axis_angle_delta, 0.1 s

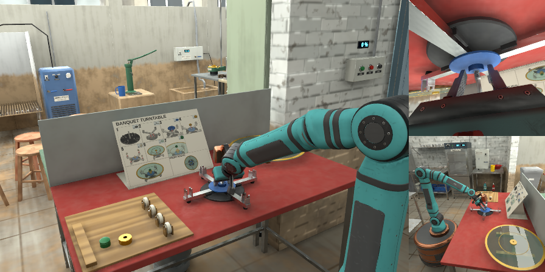R 679 112 47, 70 -2 -72, 3 100 0, 48. Camera -443 540 626, 91 -29 -30, -31 -95 -3

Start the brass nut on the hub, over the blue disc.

position: 0.0 0.0 0.5; rotation: 0.15 0.99 -0.09 0.1
